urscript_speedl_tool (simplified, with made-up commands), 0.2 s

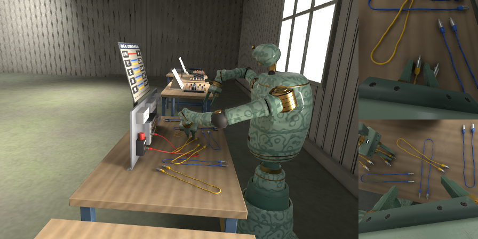R 222 361 1786, -39 91 -12, -32 -1 95, 110. L 95 549 1597, 20 80 57, 95 0 -33, 28. Base. Camera 1429, 1 27 96, 100 -4 0

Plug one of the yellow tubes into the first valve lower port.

right: speedl(in_tool([0.000, 0.000, 0.000, 0.00, 0.00, 0.00]), a=5)
right: rq_move(0)
left: speedl(in_tool([-0.019, -0.001, 0.025, 0.00, -0.06, 0.01]), a=5)
left: rq_move(191)
set_base([0.000, 0.000, 0.00])
